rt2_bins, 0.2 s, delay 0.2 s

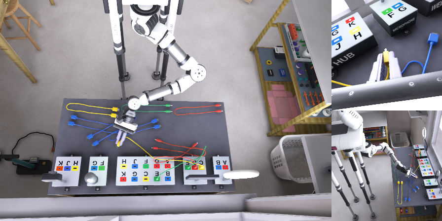R 737 -150 818, 77 -37 -52, -44 -90 -1, 11. Base. Camera 1049 -52 1980, -38 13 -92, 8 99 10

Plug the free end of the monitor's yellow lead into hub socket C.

0 140 140 140 137 155 165 255 128 128 128
